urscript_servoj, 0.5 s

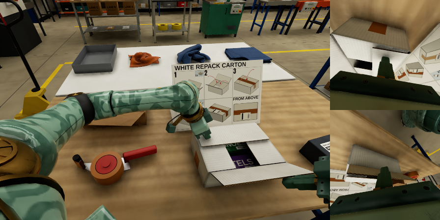R joints 82 42 -84 101 118 -70 -19, 484 -85 156, 0 56 -83, -100 0 0, 0. L joints 60 47 -60 108 86 -81 32, 526 166 124, 35 -35 -87, 71 71 0, 0. Torso joints 328. Base. Head 38 41. Camera 136 51 573, 59 46 -66, 61 -79 0
servoj([1.4363, 0.7393, -1.4713, 1.7570, 2.0589, -1.2174, -0.3319]) # right
rq_move(255) # right
servoj([1.0426, 0.8122, -1.0504, 1.8805, 1.4947, -1.4224, 0.5549]) # left
rq_move(255) # left
set_torso([0.328])
set_base([0.000, 0.000, 0.0000])
set_head([0.6620, 0.7164])

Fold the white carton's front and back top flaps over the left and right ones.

servoj([1.5157, 0.5190, -1.4808, 1.4856, 2.1383, -1.2690, -0.3568]) # right
rq_move(254) # right
servoj([1.0398, 0.8135, -1.0502, 1.8801, 1.4909, -1.4196, 0.5525]) # left
set_torso([0.327])
set_base([0.000, 0.000, 0.0001])
